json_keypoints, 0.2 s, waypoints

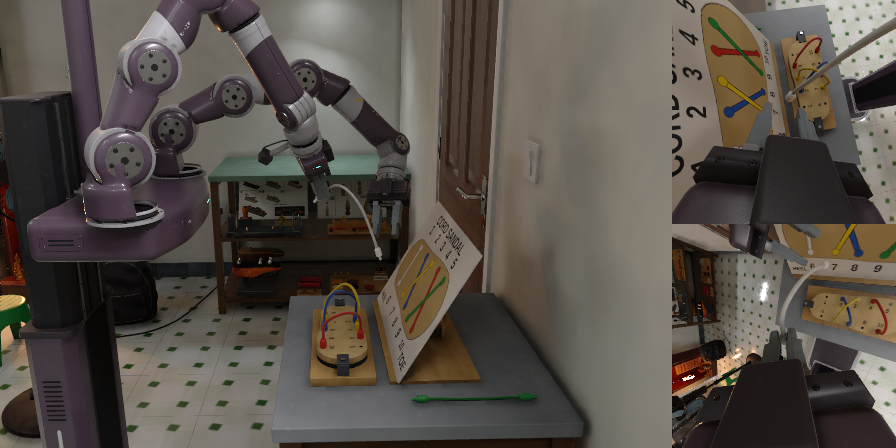R 399 74 1140, 20 51 -83, 34 -83 -43, 12. L 546 120 1030, -13 -61 -78, -95 30 -8, 34. Base. Camera 428 -1221 1433, 0 96 -27, 100 -1 -1
{"right": {"points": [375.9, 12.6, 1240.4, 394.0, 87.6, 1147.1, 404.9, 61.1, 1133.4]}, "left": {"points": [561.5, 193.0, 1123.4, 520.5, 127.8, 1027.5, 571.7, 111.7, 1031.7]}, "base": [0.0, 0.0, 0.000]}

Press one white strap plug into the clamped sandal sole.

{"right": {"points": [377.9, 17.2, 1240.8, 392.2, 86.7, 1143.4, 400.6, 70.4, 1135.1]}, "left": {"points": [561.1, 192.8, 1123.6, 520.2, 127.7, 1027.6, 571.4, 111.6, 1031.9]}, "base": [0.0, -0.1, 0.000]}
